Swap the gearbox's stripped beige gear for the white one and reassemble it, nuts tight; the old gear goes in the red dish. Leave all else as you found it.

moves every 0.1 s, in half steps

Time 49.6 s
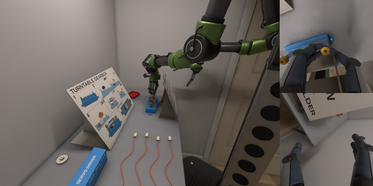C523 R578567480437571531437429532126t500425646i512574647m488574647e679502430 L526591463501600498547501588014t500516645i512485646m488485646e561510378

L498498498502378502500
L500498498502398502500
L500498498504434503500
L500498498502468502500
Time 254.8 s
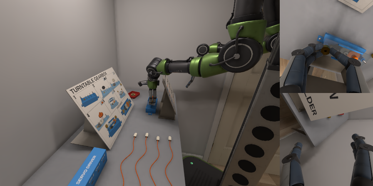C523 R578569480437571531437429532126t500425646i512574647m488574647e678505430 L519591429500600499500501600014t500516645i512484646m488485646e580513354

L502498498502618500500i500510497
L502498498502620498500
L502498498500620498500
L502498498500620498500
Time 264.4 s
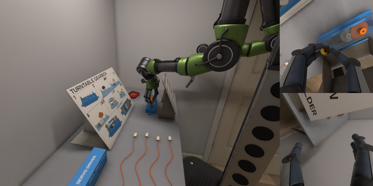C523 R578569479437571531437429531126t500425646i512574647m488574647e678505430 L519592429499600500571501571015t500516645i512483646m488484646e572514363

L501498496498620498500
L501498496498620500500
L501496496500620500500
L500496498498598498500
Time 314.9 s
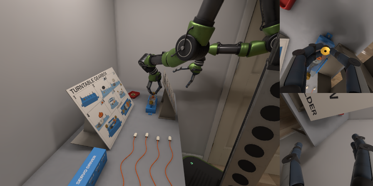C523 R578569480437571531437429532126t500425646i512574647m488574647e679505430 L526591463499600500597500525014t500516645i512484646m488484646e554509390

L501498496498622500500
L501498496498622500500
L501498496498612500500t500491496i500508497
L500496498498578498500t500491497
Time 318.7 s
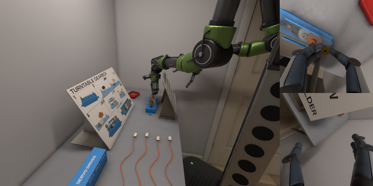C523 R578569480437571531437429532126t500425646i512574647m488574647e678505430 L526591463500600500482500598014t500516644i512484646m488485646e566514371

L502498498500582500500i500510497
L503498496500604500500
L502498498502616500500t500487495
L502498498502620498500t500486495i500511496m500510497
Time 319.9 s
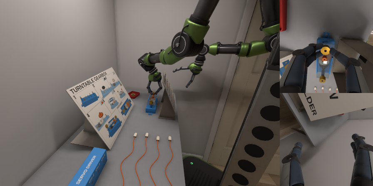C523 R578569480437571531437429532126t500425646i512574647m488574647e679505430 L526591462500600501598501480014t500516645i512484646m488485646e551507395

L500498498498614500500m500510496
L502498498498578500500
L502498498498540500500
hold
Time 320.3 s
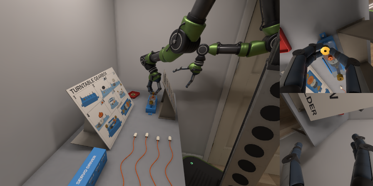C523 R578569480437571531436429532126t500425646i512574647m488574647e679505430 L526591462500600500576500435013t500515645i512484646m488485646e550504402

hold
hold
L502498498502496500500t500491497i500509497m500508498
L502498498502486500500t500497499i500503499m500502499
L502498500502448500500t500501500i500499500m500499500
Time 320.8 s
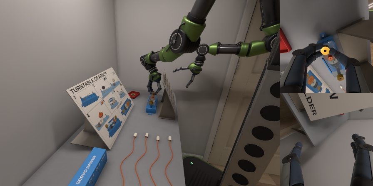C523 R578569480437571531437429532126t500425646i512574647m488574647e679505430 L526591462500600500576500435014t500515645i512484647m488484646e550504402

L502500500500406500500t500502500i500498500m500498500
L502500502500374500500t500503500i500497500m500497500
L500500500500362500500t500504500i500495500m500496500
L500500500500358500500t500506500i500495500m500495500
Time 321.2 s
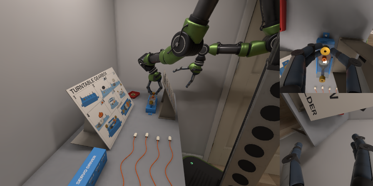C523 R578569480437571531437429532126t500425646i512574647m488574647e679505430 L526591463500600500600500491021t500519645i512481647m488481647e551507395

L500498500502358500500
L500498500502358500500t500503500m500498500
L500498500502358500500
L500498500502356500500
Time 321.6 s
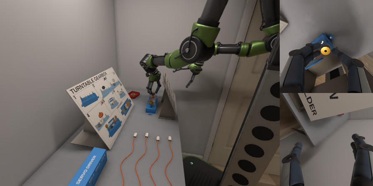C523 R578569480437571531437429532126t500425646i512574647m488574647e679505430 L526591463500600499581501559029t500524645i512477647m488477647e558512382

L500498500502358500500
L500498500504368503500
L498498500504380503500
L498498502504404503500
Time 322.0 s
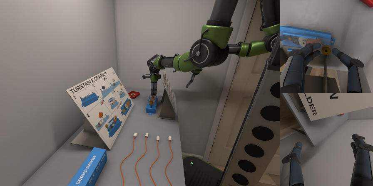C523 R578569480437571531437429532126t500425646i512574647m488574647e678505430 L526591463501600498513502599029t500524645i512477647m488477647e565514373

L500498502504440503500
hold
hold
hold
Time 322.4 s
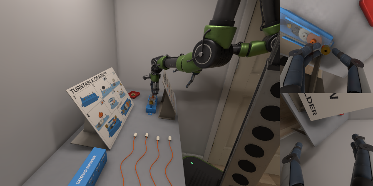C523 R578569480437571531437429532126t500425646i512574647m488574647e678505430 L526591463500600500478500598029t500524645i512477647m488477647e566514371

hold
Lt500493500i500505500m500505500
Lt500491500
Lt500496500i500505500m500505500
Lt500496500i500506500m500505500
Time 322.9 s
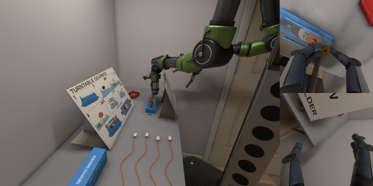C523 R578569480437571531437429532126t500425646i512574647m488574647e678505430 L526591463500600500478500598020t500518645i512481647m488481647e566514371

Lt500501500i500506500m500505500
Lt500496499i500503499m500503499
Lt500491496i500506497m500505497
Lt500486494i500509496m500508496
L500498500500516500500
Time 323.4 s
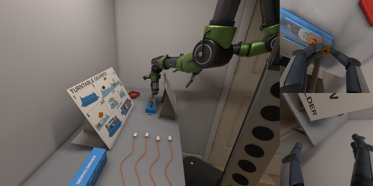C523 R578569480437571531437429532126t500425646i512574647m488574647e678505430 L526591463500600500478500598015t500516645i512484646m488485646e566514371

L502498498500548500500t500490497i500507498m500506499
L502498498500580500500m500506498
L503498496500604500500
L502498498500616500500t500490496i500508497
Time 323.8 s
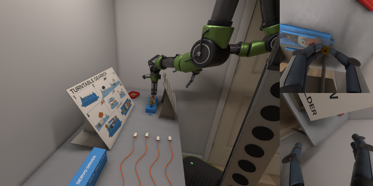C523 R578569480437571531437429532126t500425646i512574647m488574647e678505430 L526591463500600499515501599014t500516645i512484647m488485646e565514373

L502498498502622498500t500488495i500509496m500507497
L502498498500622498500t500487494i500510496m500508497
L503498496500622498500t500486495i500511496m500509497
L503498496500622500500t500487495
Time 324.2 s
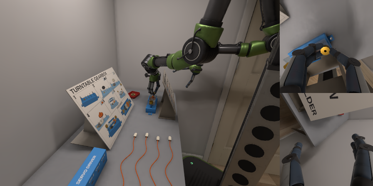C523 R578569480437571531437429532126t500425646i512574647m488574647e678505430 L526591463500600500576500565014t500515644i512484646m488485646e558512382

L501496496500622500500
L501496496500622500500
L501498496498622500500
L500498498498622500500
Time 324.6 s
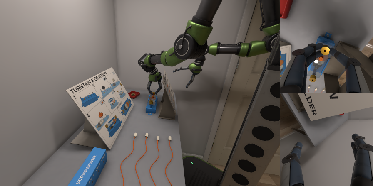C523 R578569480437571531437429532126t500425646i512574647m488574647e678505430 L527591462500600501600500498014t500515644i512484646m488485646e552508392

L500498498498622500500
L500496498498614500500
L500496498498580500500
hold
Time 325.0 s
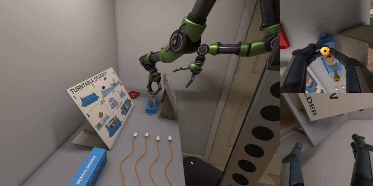C523 R578569480437571531436429532126t500425646i512574647m488574647e679505430 L526591462501600501579500438014t500515644i512484646m488484646e550505401

hold
hold
Lt500488495i500511496
L502498500500498502500t500494498i500505498m500505498
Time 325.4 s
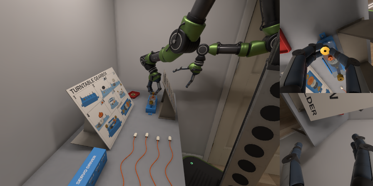C523 R578569480437571531436429532126t500425646i512574647m488574647e679505430 L526591462501600500575499434014t500515644i512484646m488484646e550504402

L502498500500488502500t500501500i500499500m500499500
L502498500500448502500t500502500i500498500m500498500
L502498502500406502500t500503500i500498500m500498500
L502498502500374502500t500504500i500497500m500497500
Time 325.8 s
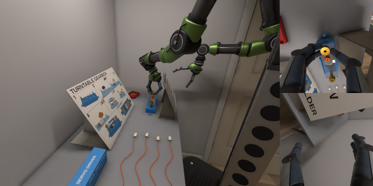C523 R578569480437571531437429532126t500425646i512574647m488574647e679505430 L527591463500600500592500462020t500518645i512481647m488481647e550505400

L500498500500362500500t500505500i500495500m500496500
L500500498502360500500t500505500i500496500
L500500498502358500500i500498500
L500500500502358500500t500502501
